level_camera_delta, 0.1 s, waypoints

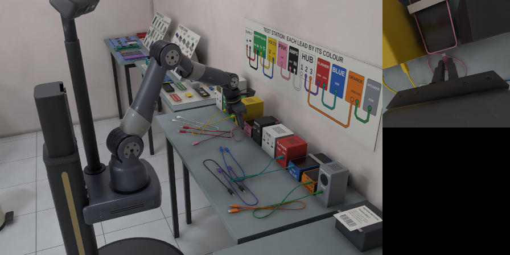R 189 778 1576, 26 96 9, 34 -1 -94, 11. Base. Camera 1638, -2 45 89, 100 4 0

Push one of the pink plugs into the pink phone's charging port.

R505500502500500500489 B500500500
